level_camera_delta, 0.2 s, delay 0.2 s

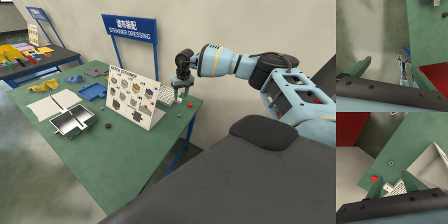R 74 400 516, 0 100 0, -95 0 -32, 50. L -510 206 11, 0 100 0, 85 0 52, 110. Base. Head -32 46. Camera 582, 0 72 70, 100 0 0

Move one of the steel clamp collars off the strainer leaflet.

R499577507500501500500 L500500500 B500500500
